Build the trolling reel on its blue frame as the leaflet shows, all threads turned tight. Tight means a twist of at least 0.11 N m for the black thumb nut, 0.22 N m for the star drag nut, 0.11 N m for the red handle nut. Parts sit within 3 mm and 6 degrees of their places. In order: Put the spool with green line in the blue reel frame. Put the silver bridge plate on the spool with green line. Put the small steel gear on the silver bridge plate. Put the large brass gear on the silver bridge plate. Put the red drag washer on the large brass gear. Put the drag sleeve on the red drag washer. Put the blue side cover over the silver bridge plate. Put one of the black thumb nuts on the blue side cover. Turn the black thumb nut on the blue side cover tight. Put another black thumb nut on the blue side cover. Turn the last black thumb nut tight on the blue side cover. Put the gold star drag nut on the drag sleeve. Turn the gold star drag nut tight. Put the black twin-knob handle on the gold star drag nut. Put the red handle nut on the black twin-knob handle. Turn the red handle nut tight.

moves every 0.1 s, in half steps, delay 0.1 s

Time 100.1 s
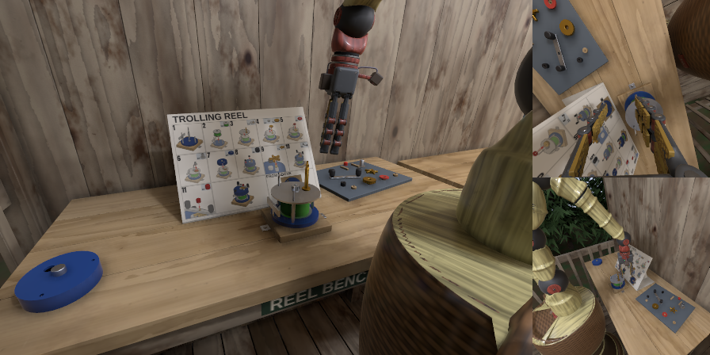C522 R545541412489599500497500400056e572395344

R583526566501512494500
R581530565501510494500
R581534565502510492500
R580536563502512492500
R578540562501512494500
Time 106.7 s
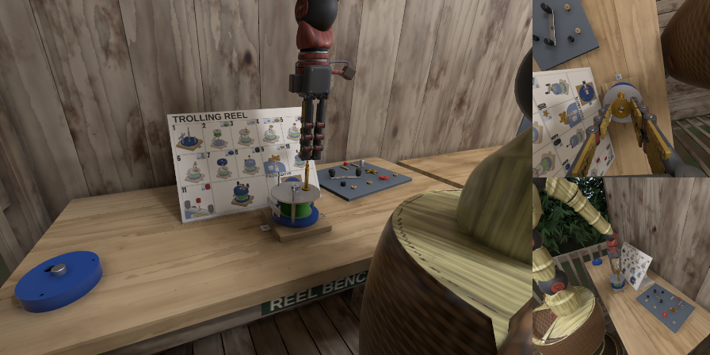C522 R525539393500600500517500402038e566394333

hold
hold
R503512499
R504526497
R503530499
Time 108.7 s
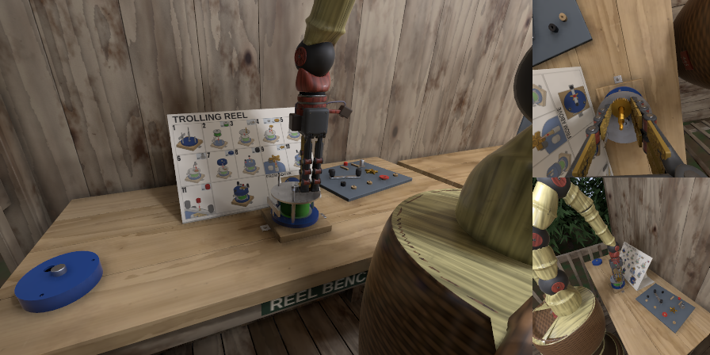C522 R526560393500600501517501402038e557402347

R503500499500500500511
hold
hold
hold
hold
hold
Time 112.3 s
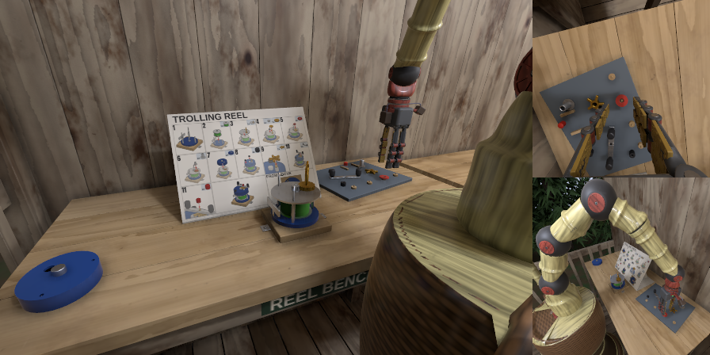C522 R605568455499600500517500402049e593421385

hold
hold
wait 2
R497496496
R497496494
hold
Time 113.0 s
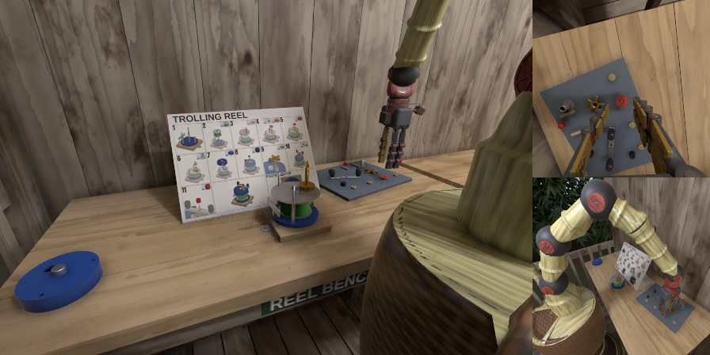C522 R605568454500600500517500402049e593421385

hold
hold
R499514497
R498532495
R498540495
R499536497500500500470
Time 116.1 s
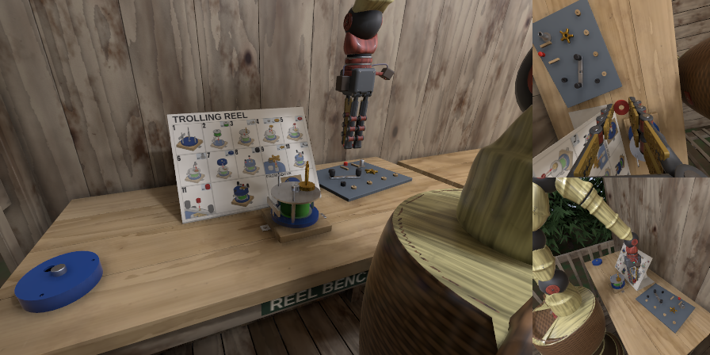C522 R553539415501600501517501402030e572396341

R417476435
R419484435
R422490438
R434502445
R448512457
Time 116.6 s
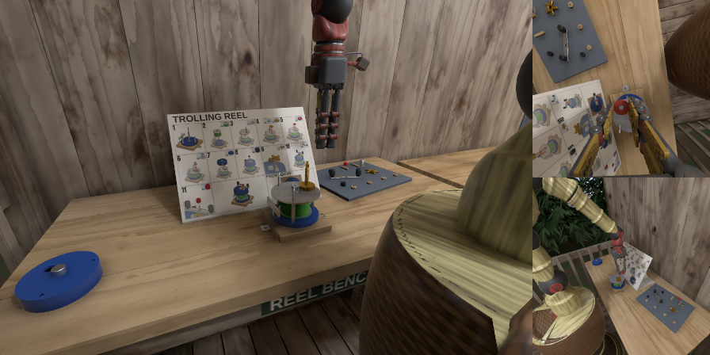C522 R531535398502600501517501402030e569394332

R468520474
R486520488498500504500
R497512496
hold
hold
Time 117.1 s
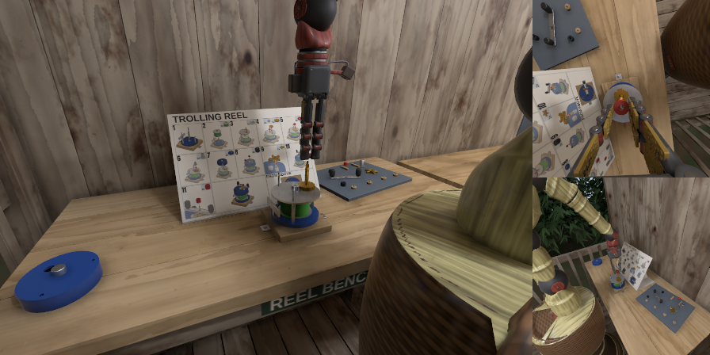C522 R525539393500600500518500402030e566395333

hold
hold
hold
R504498502
R505498503
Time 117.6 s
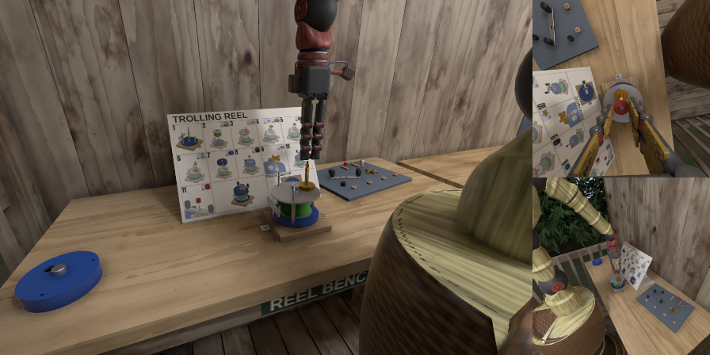C522 R525539393500600500518500402030e566395333

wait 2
R503498499
hold
R503504499
R503518499
R503528499
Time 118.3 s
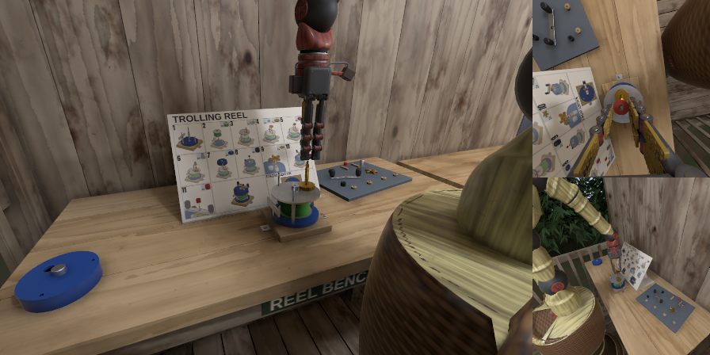C522 R525541394500600500518500402030e565396335

R503526499
R503520499
R503516499
R503510499
R503504499
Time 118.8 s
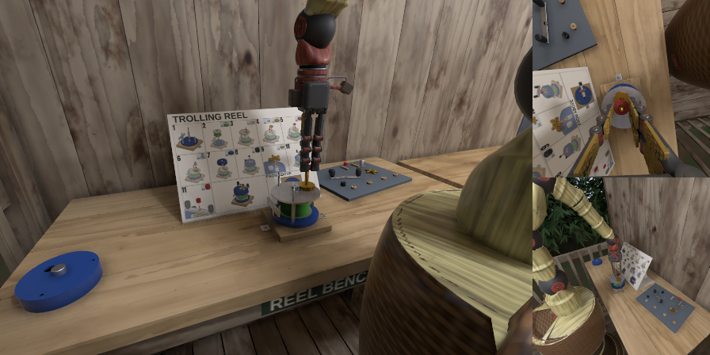C522 R525548394500600500518500402030e563398339

hold
hold
hold
R503512499
R503526499
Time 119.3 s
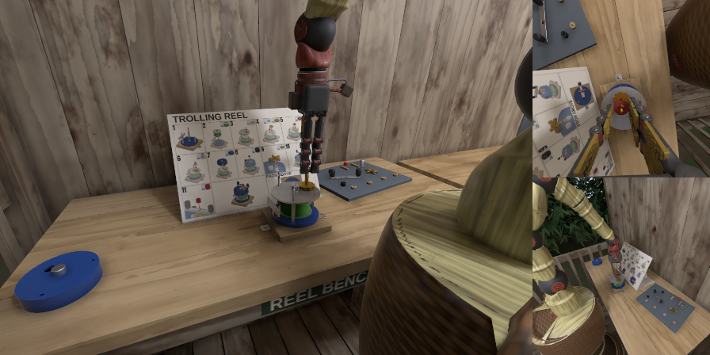C522 R525549394500600500518500402030e562398340

R503534499
R504532500
R505524498
R504514497
R504506497
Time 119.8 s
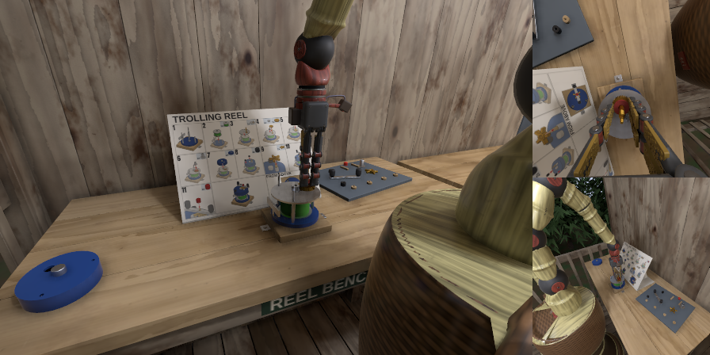C522 R525557394500600500518500402030e559401345

hold
hold
hold
R502496501500500500511
hold
R503498499
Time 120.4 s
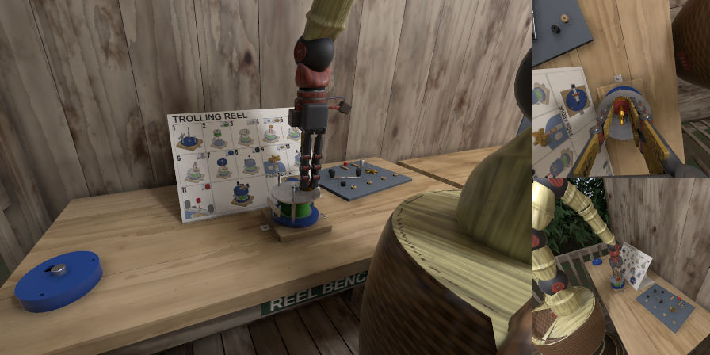C522 R525557394500600500518500402030e558402345

hold
hold
hold
R503492499
R503468499
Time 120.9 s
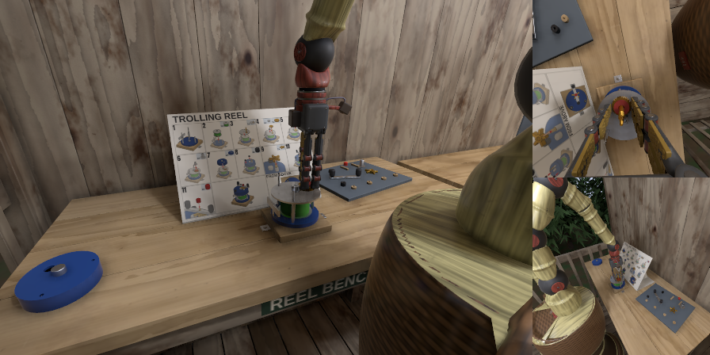C522 R525557394500600500518500402041e558401345

R502442501500500500493
R505420503499498497500
R512414511501494494500
R532432542502488488500
R555460572502482483500
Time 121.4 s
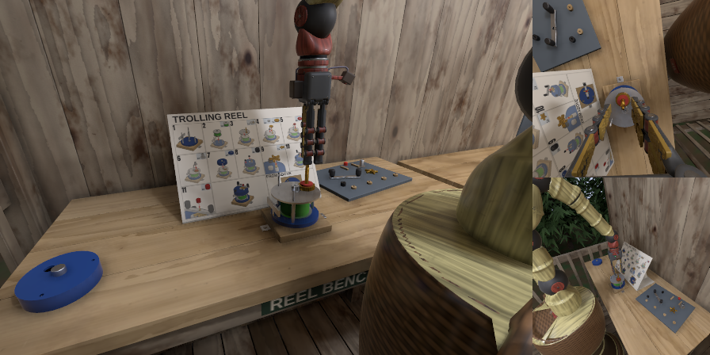C522 R529539397504600502522500403038e566395335

R566486589504480480500
R569502591507480479500
R570512589509480480500
R571516588510480481500
R570520587512478481500
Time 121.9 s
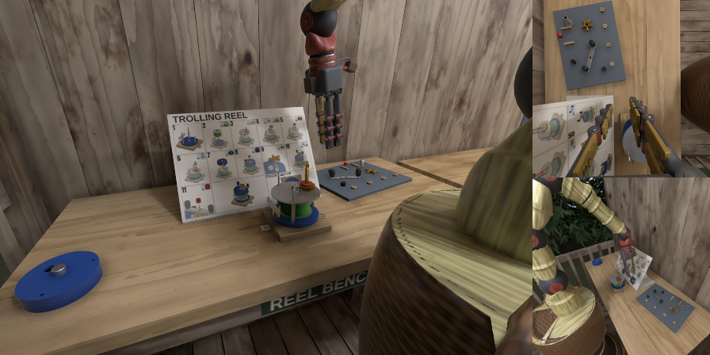C522 R547540422521598508540499408034e564399347

R569522587512478482500
R568526586512480482500
R567528587515480481500
R567528587515478481500
R566530585514478482500
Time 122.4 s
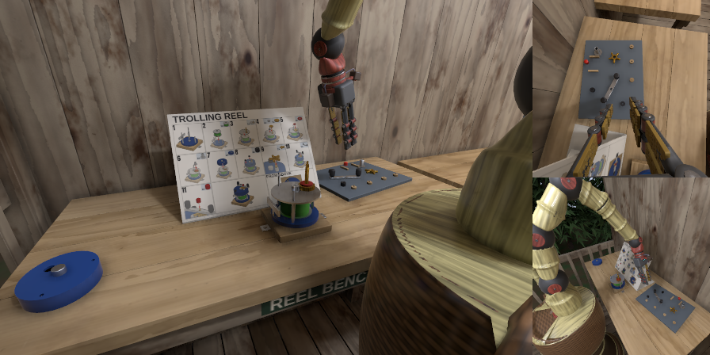C522 R565547445533592523557499418034e564407362

R565530587516480483500
R564532584516480483500
R564534584517478484500
R562536583516478486500
R560538579516480486500
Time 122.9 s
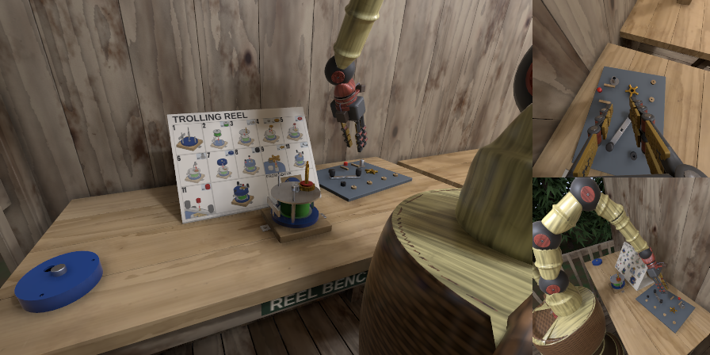C522 R583556469539583540572499430034e568418376

R556538573516480486500
R545536560515484490500
R535530546513488493500
R521520525509490496500
R509512509506494497500
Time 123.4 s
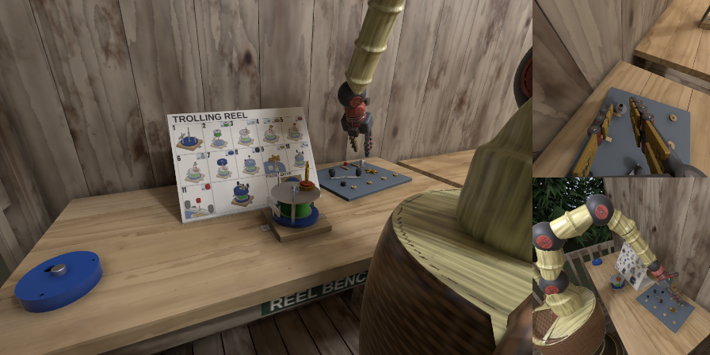C522 R594566484540575553580500441034e573431383

R504504502
R503504499
hold
hold
R499496497
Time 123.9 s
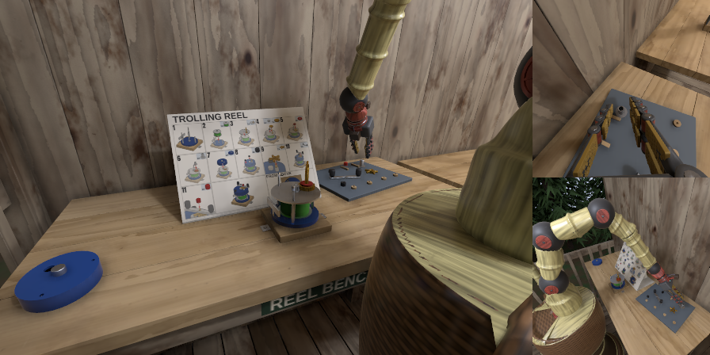C522 R595567485540573555581500441034e573432384

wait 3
R498496495
hold
R498496495
hold
hold
R504512505
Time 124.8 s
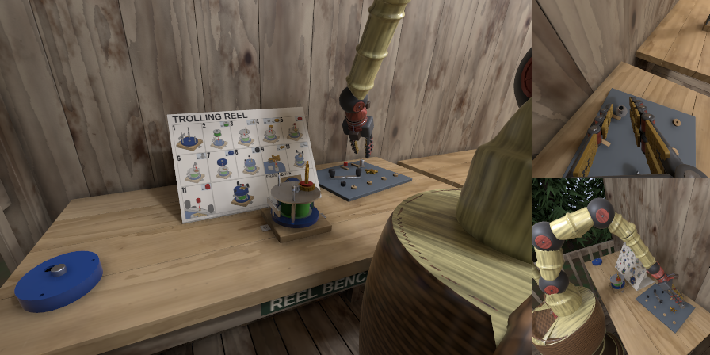C522 R594567484540573555581500441034e573432383

R509526509500498500500
R510534512
R508530511502500501466
R506522506
R505514503
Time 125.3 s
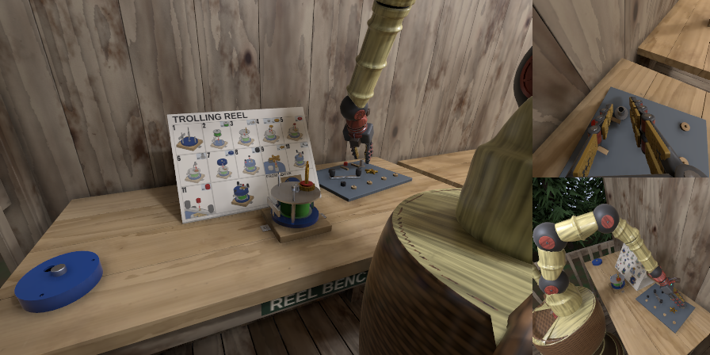C522 R596575488540574555581500442034e574439388

R503506499
hold
hold
hold
hold
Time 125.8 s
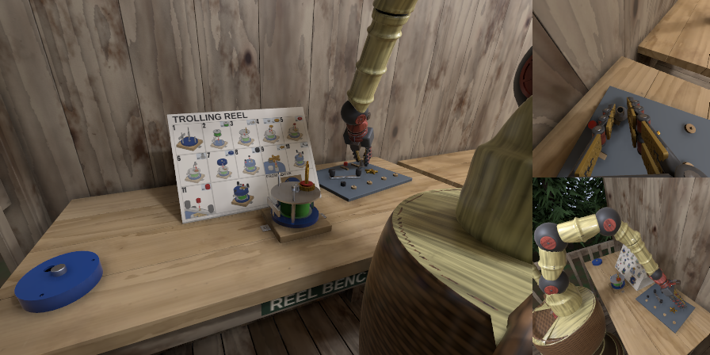C522 R597577488539573555581500442016e574440389

hold
R497474496501498498500
R493448492
R481426472500496500500
R468420449499492502500
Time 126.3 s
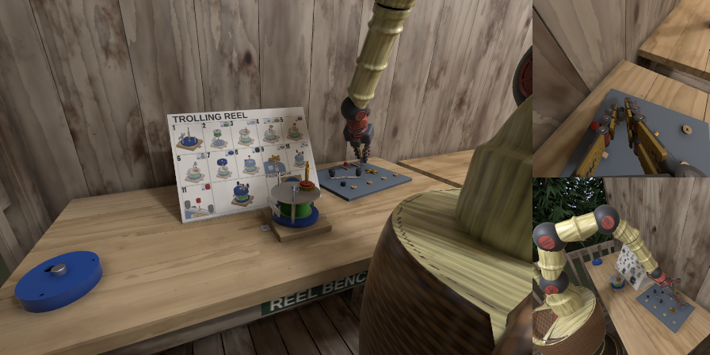C522 R596570487539573556582500443014e574433383

R454426433500492500500
R447438424500492500500
R441450419498492499500
R440456416498492499500
R441460414499492502500
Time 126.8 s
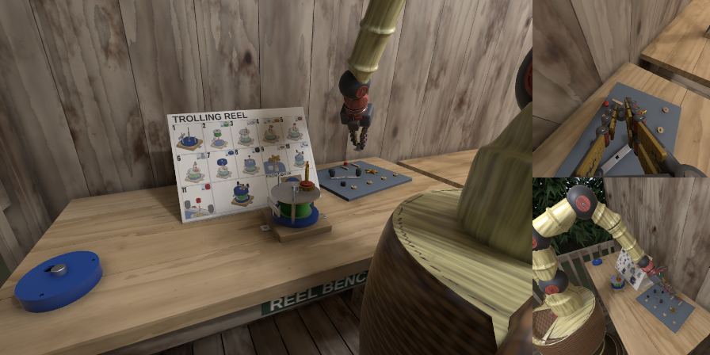C522 R582553468534573560586500450014e570418363

R440464412499492502500
R439466411497492501500
R439468411498492499500
R438470413498492499500
R438474413497492501500
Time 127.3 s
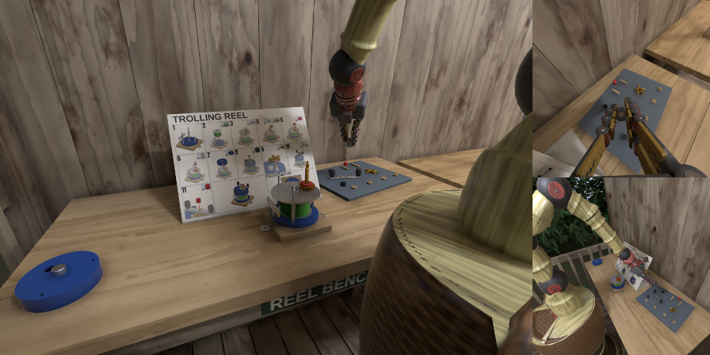C522 R565543445530572562590500457014e567408343

R439474411499490502500
R439476411499490502500
R439476411497492501500
R438478413497492501500
R436480412497492501500
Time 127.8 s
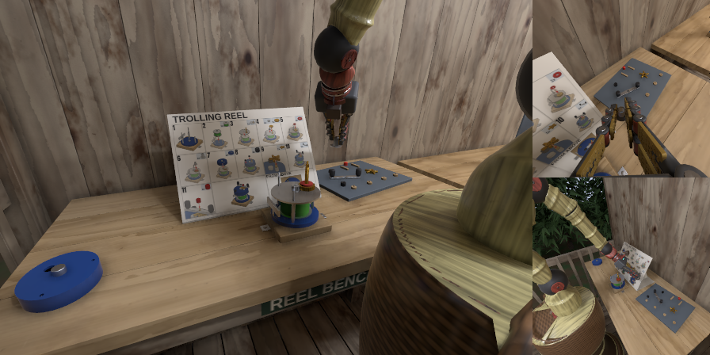C522 R547537421524572565594501465014e569402327

R439482411497492501500
R439482414497492501500
R444486418497492501500e496486482
R453492430497492501500
R463496446499494502500
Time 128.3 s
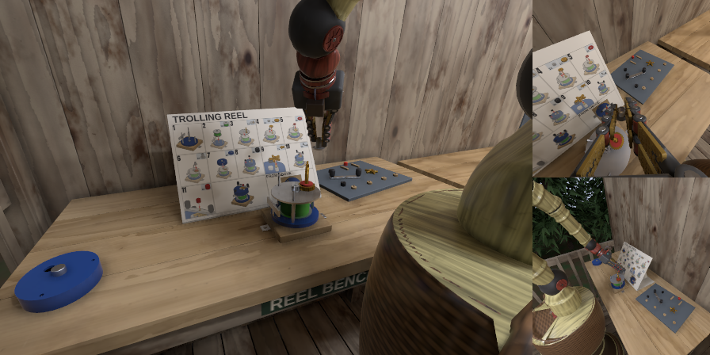C522 R530532398519572566596501472014e570398319

R478500465
R489502483497498501500
R497502494
R501500498
hold
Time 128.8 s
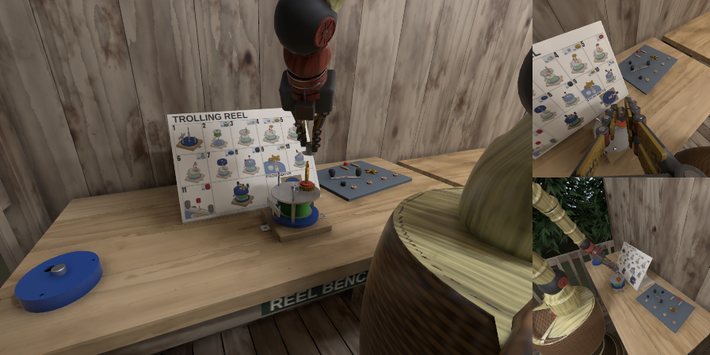C522 R525533392517573566597501474014e569398318

hold
hold
R503498499
hold
R504498500
R506498501
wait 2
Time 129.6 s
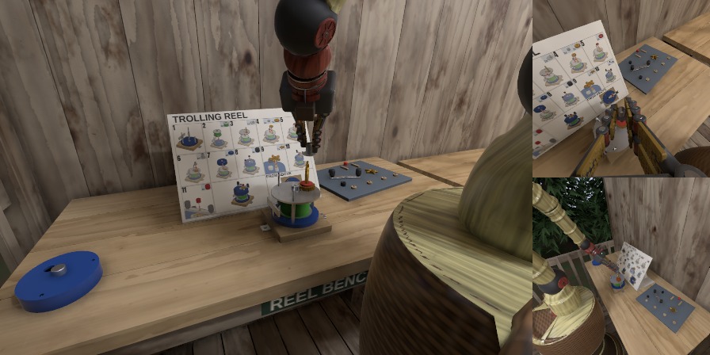C522 R525533392517573566597501474014e569398318

hold
R502508501
R504518502
R504516502
R502508501502500501500
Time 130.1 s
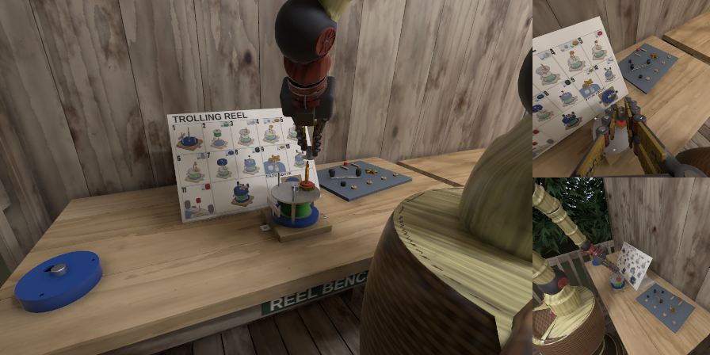C522 R525537392517573566597501474014e566400320

R503502499
hold
R503498499
hold
hold
hold
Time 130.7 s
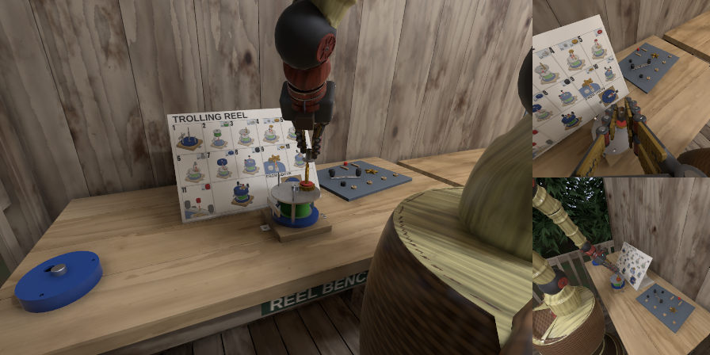C522 R525537392517573566597501474014e565400320

R503510499
R502522501
R500522500
R500516500
R503514499
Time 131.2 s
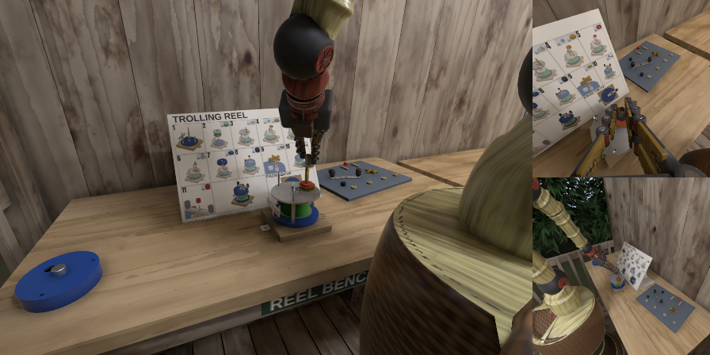C522 R525542393517573566597501474014e561402322

R504510500
R504504500
hold
hold
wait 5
R503510499
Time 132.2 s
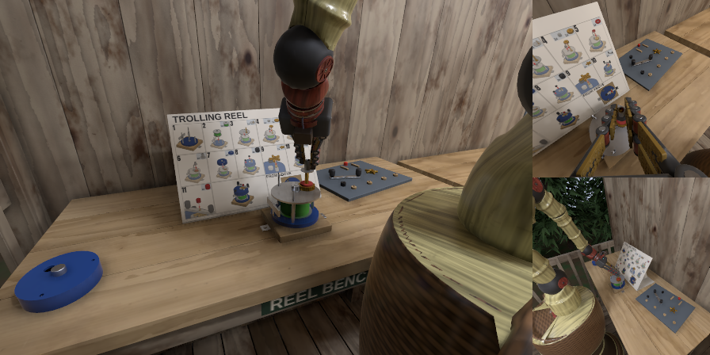C522 R525544393517573566597501474014e560403323

R504524500
R504532500
R504530500
R504524500
R505516498
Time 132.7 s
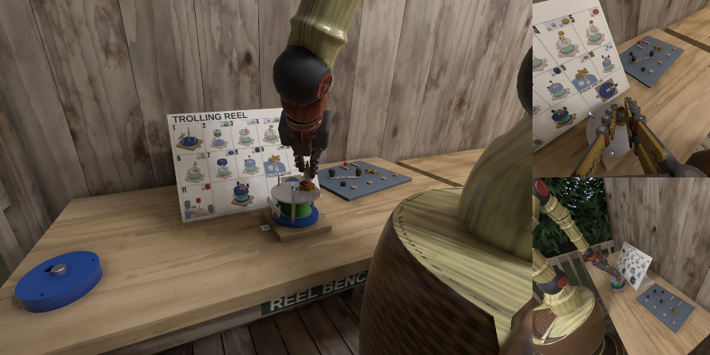C522 R525551393517573566597501474014e554408325

hold
hold
R504502500498500499510
hold
hold
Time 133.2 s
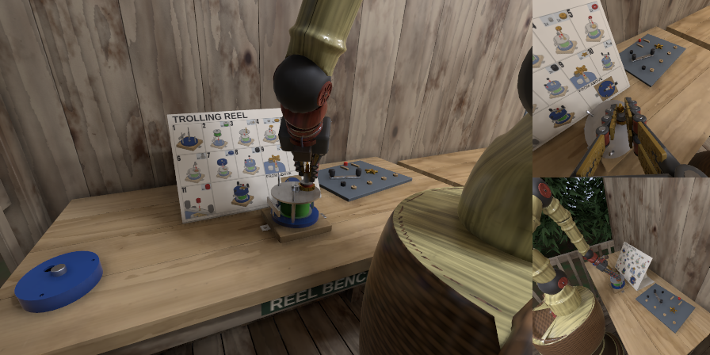C522 R525552393517573566597501474014e554408326

hold
hold
hold
hold
hold
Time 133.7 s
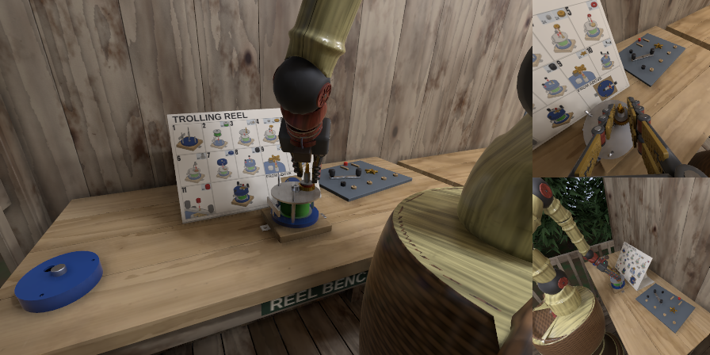C522 R525553393517573566597501474024e553408326

R503492499
R503470499
R499446497500498500515
R484434492497494501500
R464436483492488502500
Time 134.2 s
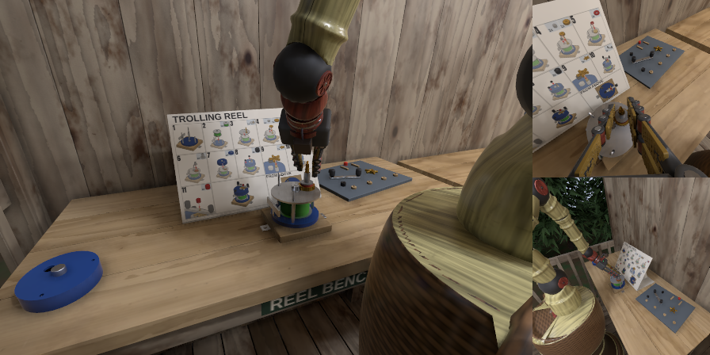C522 R524545392516573566597501476024e560403322

R432460471487478502500
R408488460484472501500
R397504455482470500500
R396508454481468501500
R400510454481468501500
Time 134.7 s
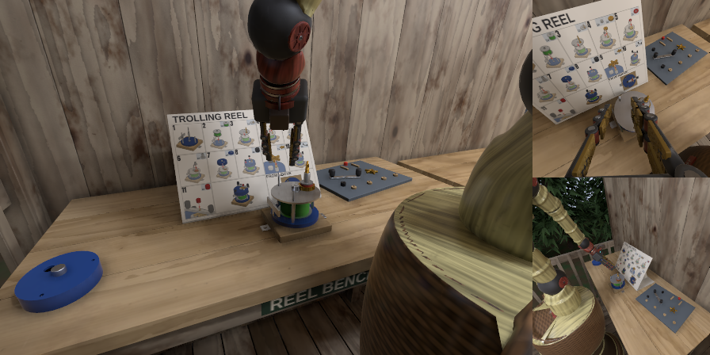C522 R502539383502581558600499498039e558399321

R402512455481468501500
R402514455480468499500
R400514454481468497500
R398516453481468497500
R398518453481468497500
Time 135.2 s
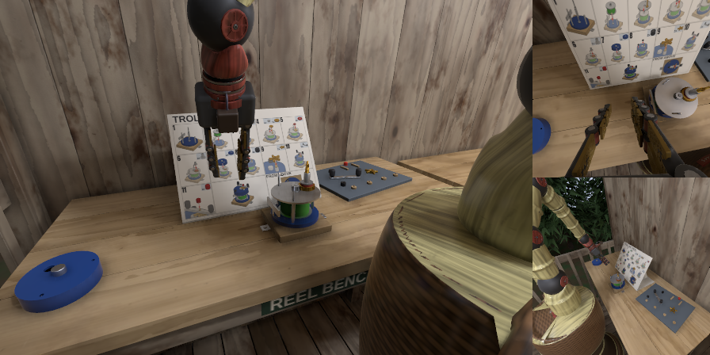C522 R474544371489590542596499527039e542400323

R400518454481468497500
R402520455482468495500
R402520455483468493500
R403520453483468493500
R403522453484466492500
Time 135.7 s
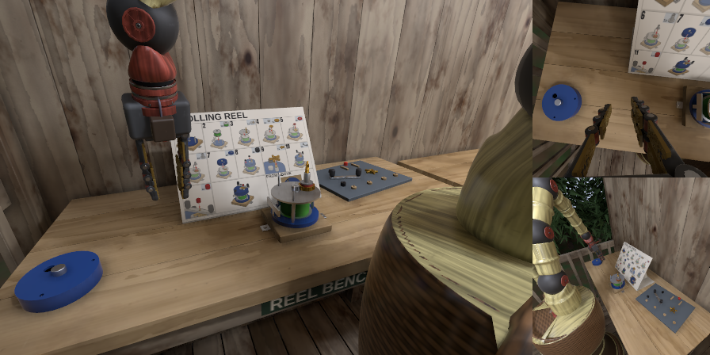C522 R447549359486596523585499553039e523406325

R403524453486466493500
R404524454487468491500
R406526455486468488500
R408528456488470489500
R413532459490472490500
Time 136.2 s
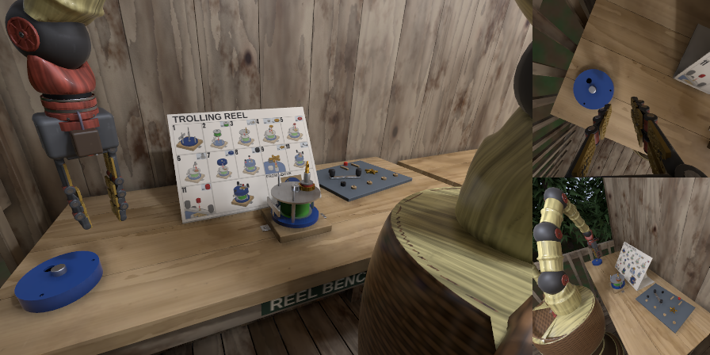C522 R420556347493599508565499576039e502421326

R430530465490476493500
R449526473492480494500
R472518485495486497500
R488512493498492499500
R499506497
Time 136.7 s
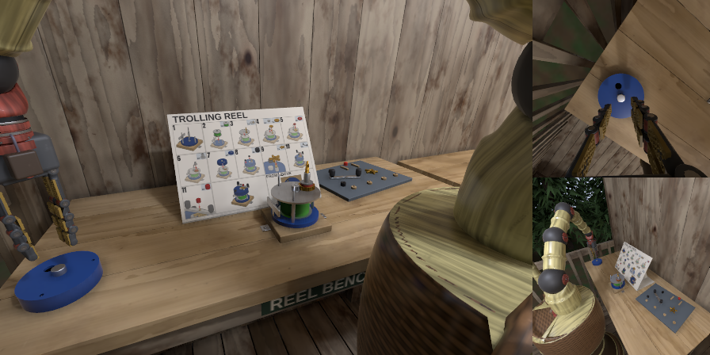C522 R405564340500600501550499587039e491435325

hold
R503500499
hold
R503496499498500499500
R503496499
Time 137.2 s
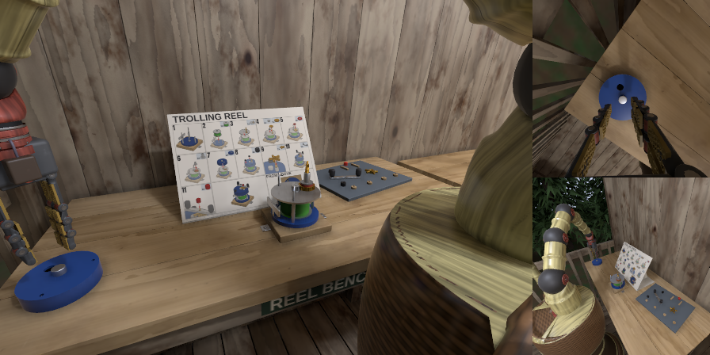C522 R404565340500600501550499587039e490435325

hold
R504500502
R503514504
R502530505
R502538505501498503500
